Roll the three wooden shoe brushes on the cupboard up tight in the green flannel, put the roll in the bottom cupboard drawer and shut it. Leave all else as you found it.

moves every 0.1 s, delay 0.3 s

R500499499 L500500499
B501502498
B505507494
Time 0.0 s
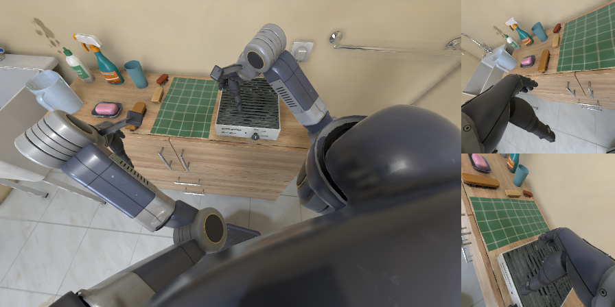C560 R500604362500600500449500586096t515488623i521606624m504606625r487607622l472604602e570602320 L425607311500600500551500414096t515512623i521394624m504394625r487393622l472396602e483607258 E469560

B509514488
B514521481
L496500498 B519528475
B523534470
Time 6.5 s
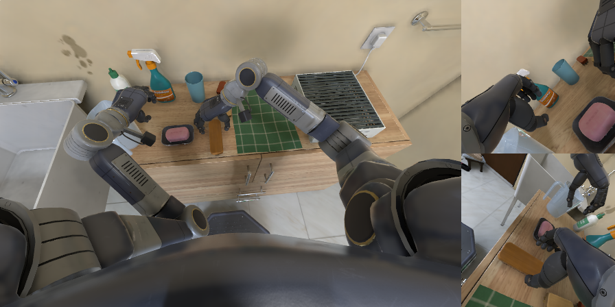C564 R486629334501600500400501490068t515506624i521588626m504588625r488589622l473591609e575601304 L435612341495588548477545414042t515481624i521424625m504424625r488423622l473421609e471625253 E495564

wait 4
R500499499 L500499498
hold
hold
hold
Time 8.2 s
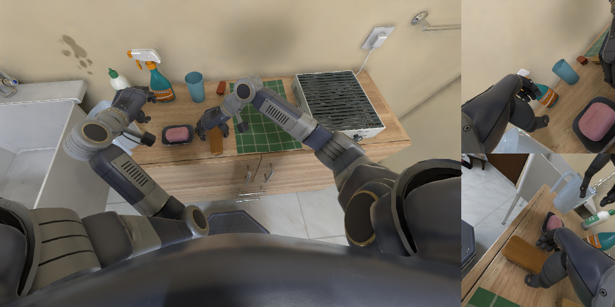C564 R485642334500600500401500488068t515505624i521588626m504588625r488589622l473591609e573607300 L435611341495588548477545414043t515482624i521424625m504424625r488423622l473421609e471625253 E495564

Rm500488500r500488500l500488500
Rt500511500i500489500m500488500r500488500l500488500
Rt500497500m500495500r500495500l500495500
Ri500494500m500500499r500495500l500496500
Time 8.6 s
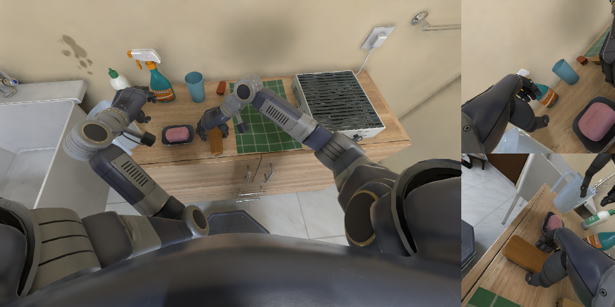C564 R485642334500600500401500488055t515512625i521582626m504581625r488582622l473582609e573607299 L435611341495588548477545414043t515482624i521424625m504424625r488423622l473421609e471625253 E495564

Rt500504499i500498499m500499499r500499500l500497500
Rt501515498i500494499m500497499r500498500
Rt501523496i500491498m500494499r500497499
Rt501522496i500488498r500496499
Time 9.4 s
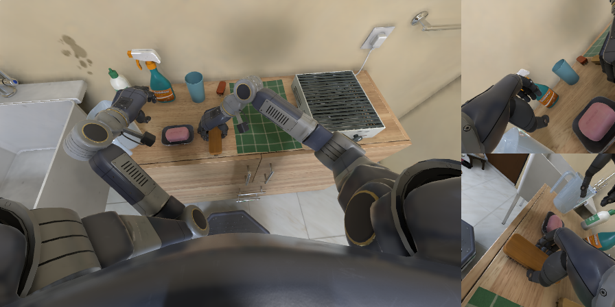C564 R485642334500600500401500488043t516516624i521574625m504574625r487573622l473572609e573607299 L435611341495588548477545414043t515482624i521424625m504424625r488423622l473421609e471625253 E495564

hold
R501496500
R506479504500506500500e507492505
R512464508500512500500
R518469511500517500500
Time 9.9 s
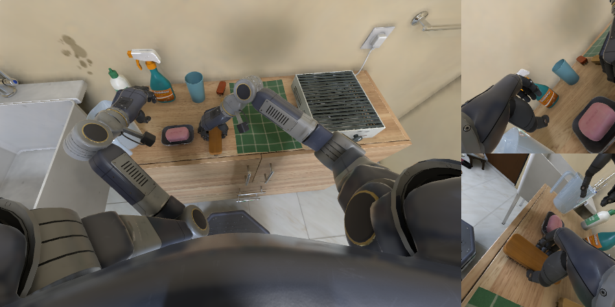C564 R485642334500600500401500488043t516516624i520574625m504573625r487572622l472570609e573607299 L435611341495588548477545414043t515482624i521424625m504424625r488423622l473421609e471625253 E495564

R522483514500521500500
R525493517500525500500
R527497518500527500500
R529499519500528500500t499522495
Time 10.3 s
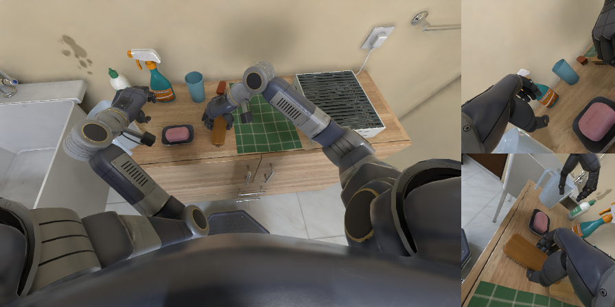C564 R491630339500600500400500509043t516516624i520574625m504573625r487572622l473570609e577604300 L435611341495588548477545414043t515482624i521424625m504424625r488423622l473421609e471625253 E495564

R529499519500529500500e510506486
R528499519500529500500e508505488
R529500519501529499500e504505490
R529499519500529499500e502505492
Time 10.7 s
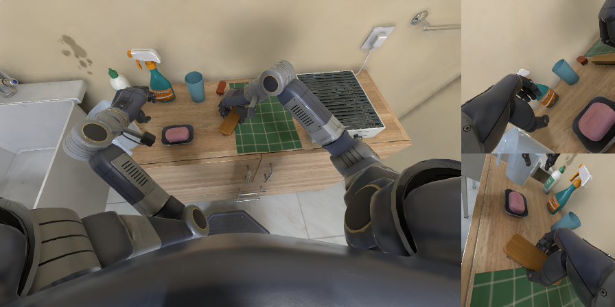C564 R502629346500600500410500544043t516516624i520574625m504573625r487572622l472570609e583607293 L435611341495588548477545414043t515482624i521424625m504424625r488423622l473421609e471625254 E495564

R528499519500529500500e500503496
R528499520500529500500
R528500519500528499500
R525502517500525499500
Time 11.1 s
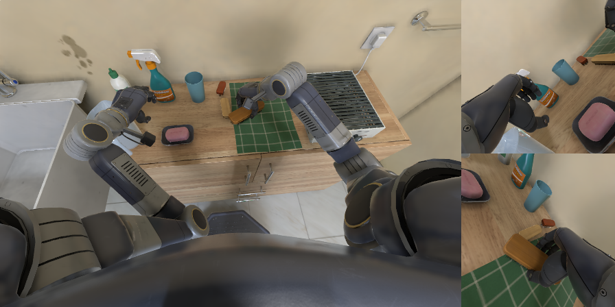C564 R516629356500600500443500582043t515516624i520574625m504573625r487572622l472570609e585610289 L435611341495588548477545414043t515482624i521424625m504424625r488423622l473421609e471625253 E495564

R522507515501521499500t498522496i500487498m501493498
R517517511501514500500
R511525507500508500500
R506518503
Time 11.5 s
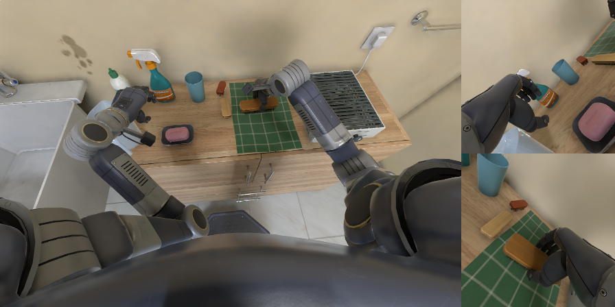C564 R527630364500600499477500597043t515516624i520574625m504573625r487572622l473570609e584611288 L435611341495588548477545414043t515482624i521424625m504424625r488423622l473421609e471625254 E495564

hold
R500500499
hold
R499500499
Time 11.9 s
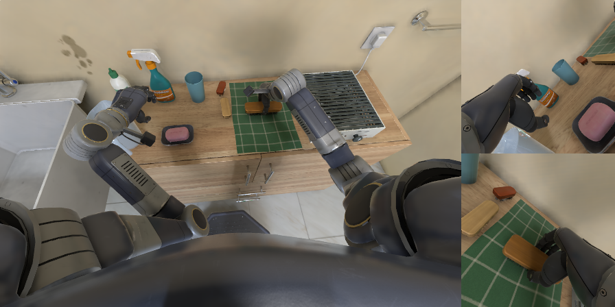C564 R533638368500600500491500600043t514515624i521573626m504573625r487572622l473570609e582614285 L435611341495588548477545414043t515482624i521424625m504424625r488423622l473421609e471625253 E495564

R499505499t501523496i500489497m500494498
R500510499t500518497i500492498m500495498r501497499e501501497
R500507499t500506500i500497500m500498500r500499500
Rt500499500i500501500m500501500r500501500l500501500
Rt500498500i500502500m500502500r500502500l500503500
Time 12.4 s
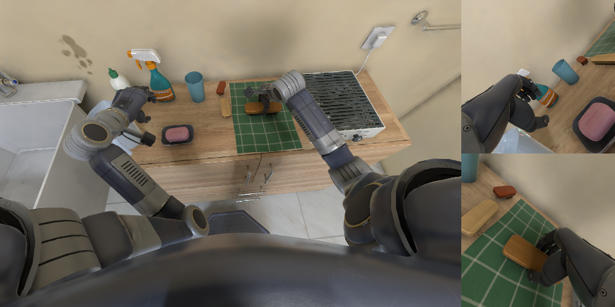C564 R533639368500600500491500600043t514515624i521573626m504573625r487572622l473570609e582614284 L435611341495588548477545414043t515482624i521424625m504424625r488423622l473421609e471625254 E495564

Rt500497500i500503500m500504500r500504500l500504500
Rt500496500i500504500m500505500r500505500l500505500
Rt500493500i500510500m500509500r500510500l500511500
Rt500496500
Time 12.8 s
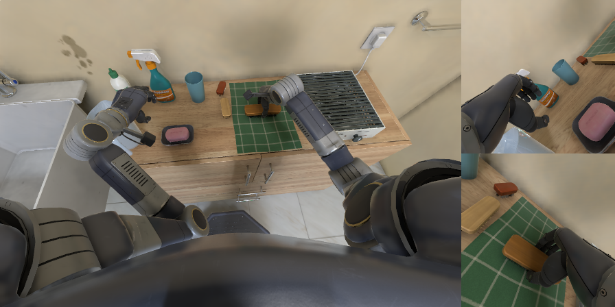C564 R533642368500600500491500600047t514513624i521575626m504575625r487574622l473572609e583614284 L435611341495588548477545414043t515482624i521424625m504424625r488423622l473421609e471625253 E495564

Rt501499500i500506500
Rt501502500l500504500
Rl500504500
hold
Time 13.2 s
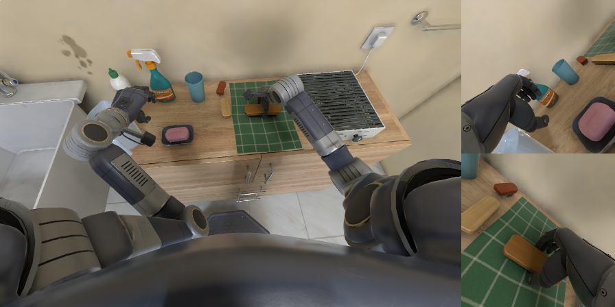C564 R533642368500600500491500600061t514507624i521584626m504583625r487584622l473583609e583614284 L435611341495588548477545414043t515482624i521424625m504424625r488423622l473421609e471625253 E495564

Rl500501500
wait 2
R498482500501499500500
R495465502501497499500t500504500i500497500m500496500r500496500l500496500
R488465507503490498500i500499500m500499500
R480474511505484498500t500511500i500495500m500497500r500497500
R476485514506480498500t500501500i500499500m500500501
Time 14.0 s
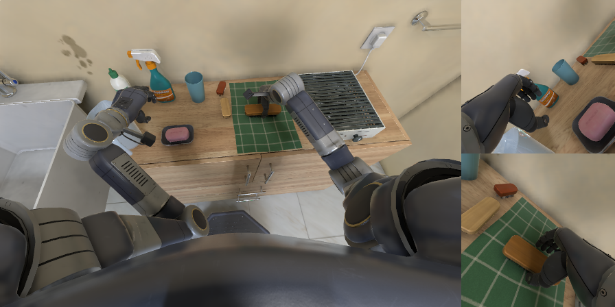C564 R532639368500600500490499600060t515509624i521585626m504584625r487584622l473587609e583614285 L435611341495588548477545414043t515482624i521424625m504424625r488423622l473421609e471625253 E495564

R474494516507478497500t500508499i500495499m500497500e500487515
R472498517508477497500t500497500i500499500m500499500e499488514
R471500517508476498500e496488514
R470500518508475498500
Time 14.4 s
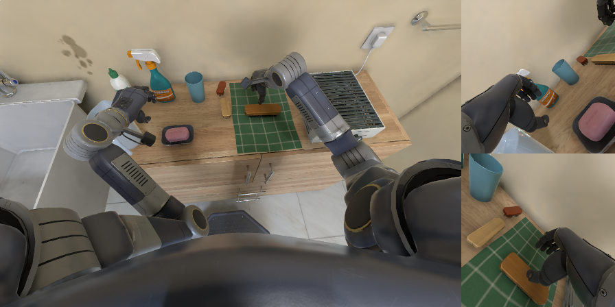C564 R525627373502600507469494595050t515516625i521581626m504581625r487581622l473583609e583607293 L435611341495588548477545414043t515482624i521424625m504424625r488423622l473421609e471625253 E495564

R470500518509474497500
R471500518509474497500
R471500518508475497500
R472500518508476497500
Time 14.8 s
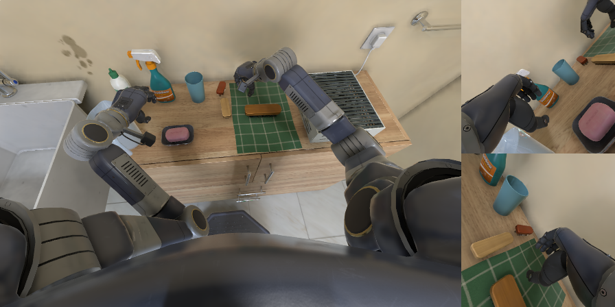C564 R512627382502598519436486576051t515514624i521580626m504580625r487581622l473583609e582601300 L435612341495588548477545414043t515482624i521424625m504424625r488423622l473421609e471626253 E495564

R473501517508477498500
R474505516507480498500
R477509515506484499500
R486506508504490499500
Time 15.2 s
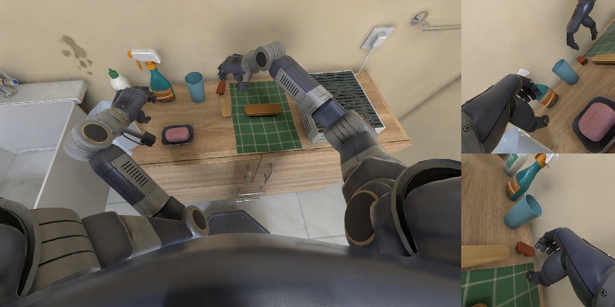C564 R500627390498596529414483548051t515514625i521580626m504580625r487581622l473583609e575595308 L435612341495588548477545414043t515482624i521424625m504424625r488423622l473421609e471626253 E495564

R496502501
hold
hold
hold
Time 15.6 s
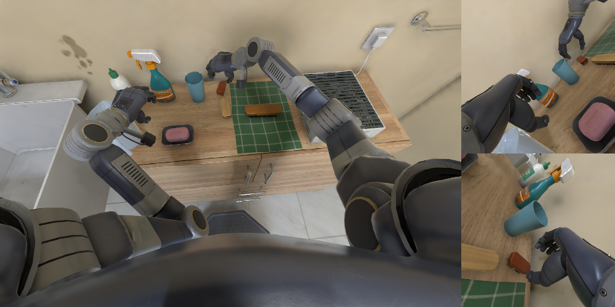C564 R490630397491593536404483522051t515514625i521580626m504580625r487581622l473583609e565592313 L435612341495588548477545414043t515482624i521424625m504424625r488423622l473421609e471626253 E495564

hold
R500515500
R499529501
R499530500
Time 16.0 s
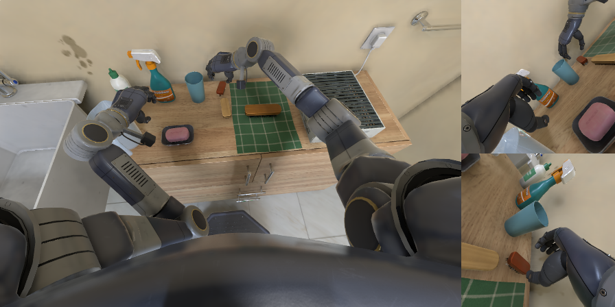C564 R489630397491592537404483520051t515514625i521580626m504580625r487581622l473583609e565592313 L435612341495588548477545414043t515482624i521424625m504424625r488423622l473421609e471626253 E495564

R500522500
R500512499
hold
R500499498500501500500
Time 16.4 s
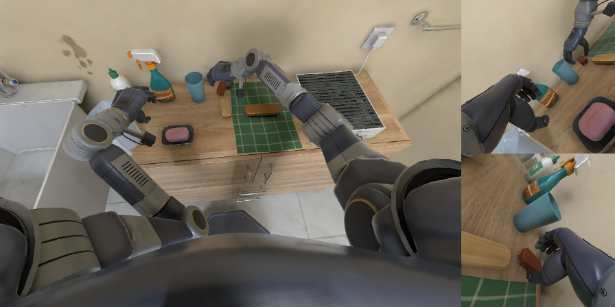C564 R489640398491593537404483520051t515514625i521580626m504580625r487581622l473583609e562595312 L435612341495588548477545414043t515482624i521424625m504424625r488423622l473421609e471626253 E495564

Rt500504500i500496500m500496500r500496500l500496500
R501500499t500512500i500488500m500488500r500488500l500489500
Ri500488500m500488500r500488500l500489500
R500499499t500511500i500487500m500488500r500488500l500489500
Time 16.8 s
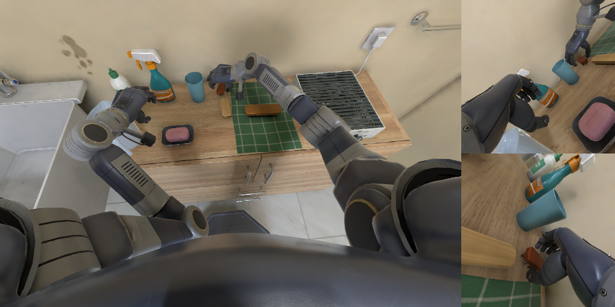C564 R489643398491593537404483521051t515514625i521580626m504580625r487581622l473583609e561596311 L435612341495588548477545414043t515482624i521424625m504424625r488423622l473421609e471626253 E495564

Ri500493500m500495500r500495500l500495500
Rt500503499i500497499m500499499r500494500l500493500
Rt501512497i500495498m500499499l500496500
Rt502520494i500491497m500497498r500497500
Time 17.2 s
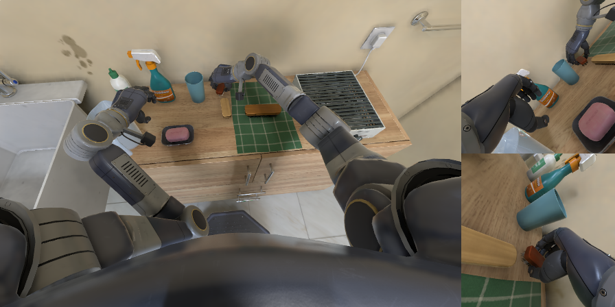C564 R489643398492593537404483521029t515523625i521568626m504568626r487567622l473570609e561596311 L435612341495588548477545414043t515482624i521424625m504424625r488423622l473421609e471626253 E495564

Rt502522493i500490497m500495498r500497499
Rt501522493i500487496m500493498r501496499l500498500
Rt501521494
Ri499486496
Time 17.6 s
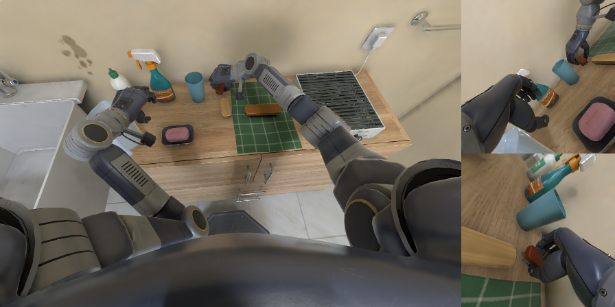C564 R489643398492592537404483521028t516525624i521567626m504568625r487565622l473565609e561596311 L435612341495588548477545414043t515482624i521424625m504424625r488423622l473421609e471626253 E495564

hold
R501497498
R504480496500502500500e512494502
R508463494500506500500e522490502
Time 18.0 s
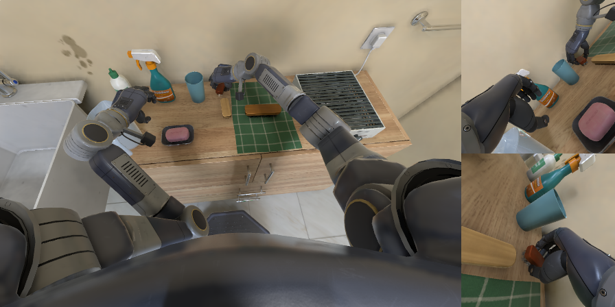C564 R489643398492592537404483521027t516526624i521567625m504568625r488564622l473564609e561596311 L435612341495588548477545414043t515482624i521424625m504424625r488423622l473421609e471626253 E495564

R515463490500511501500e527494497
R522474485500516500500
R529486482499521500500
R532495480499525500500
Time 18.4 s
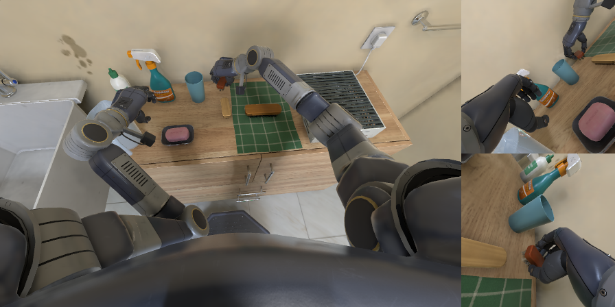C564 R492632396494592538405483527027t516526624i521567625m504568625r488563622l473563609e566594312 L435611341495588548477545414043t515482624i521424625m504424625r488423622l473421609e471625253 E495564

R534498478500527500500
R536499478500527500500
R537499478500527500500t499521494
R536500478500528500500
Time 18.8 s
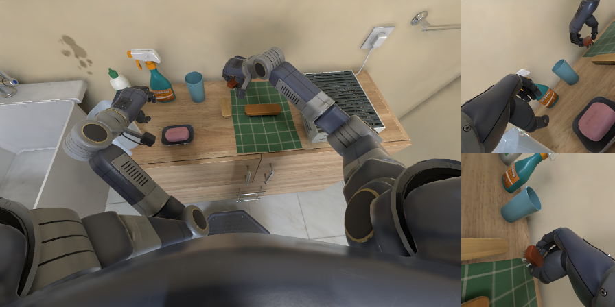C564 R505627388507592538419483557027t516526624i521567625m504568625r488563622l473563609e579597305 L435611341495588548477545414043t515482624i521424625m504424625r488423622l473421609e471625253 E495564

R536500479499528500500
R537500479499528499500e499513485
R537501479499527499500e499510487
R535502479499526499500
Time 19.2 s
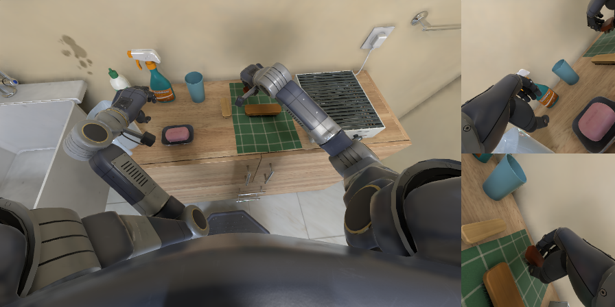C564 R522627379520592532450481584027t516525624i521567625m504568625r488563622l473563609e582608294 L435611341495588548477545414043t515482624i521424625m504424625r488423622l473421609e471625253 E495564

R532507481499522499500
R527511484499517499500
R516509490499509499500
R505503496
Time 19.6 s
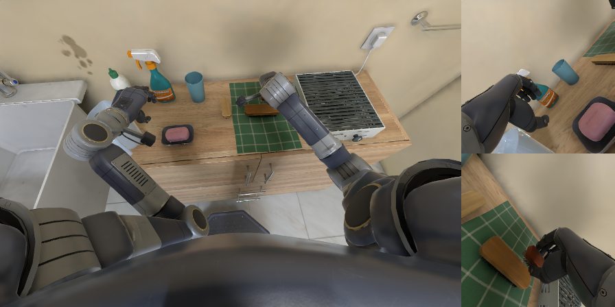C564 R538627370531592522487481597027t515525624i521567625m504568625r488563622l473563609e582613286 L435611341495588548477545414043t515482624i521424625m504424625r488423622l473421609e471625253 E495564

hold
hold
hold
R500506500
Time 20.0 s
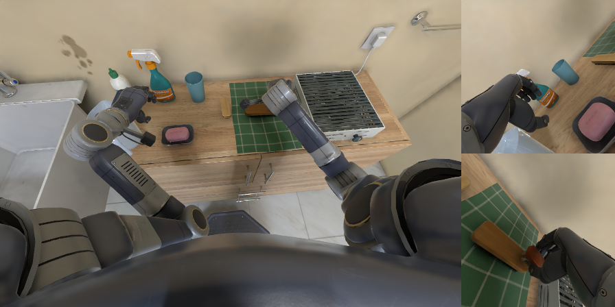C564 R545630366534592518498482598027t515525624i521567625m504568625r488563622l473563609e581617281 L435611341495588548477545414043t515482624i521424625m504424625r488423622l473421609e471625253 E495564

R500511500t500516496i500490498m501494498r500498499
R500508500t500505499i500497499m500498499r500499500
R499503499t500499500i500501500m500501500r500501500l500501500
Rt500498500i500502500m500502500r500503500l500503500
